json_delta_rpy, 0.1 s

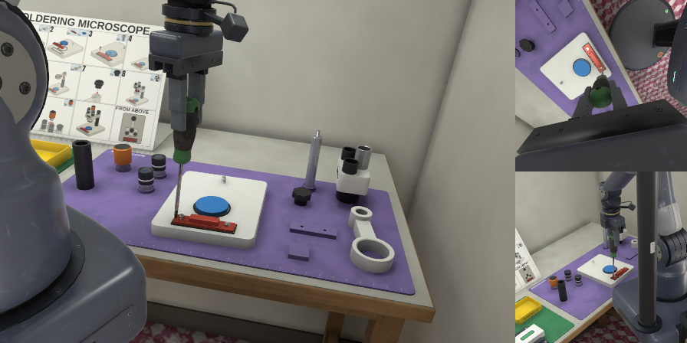R 372 48 982, -1 0 -100, -99 -14 1, 31. Base. Camera -58 -331 1177, 78 46 -43, 54 -84 9

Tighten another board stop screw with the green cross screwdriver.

{"arm": {"position": {"x": -1.0, "y": 0.1, "z": 0.0}, "rotation": {"roll": 0.0, "pitch": -0.2, "yaw": -8.8}, "grip": 0.19}}
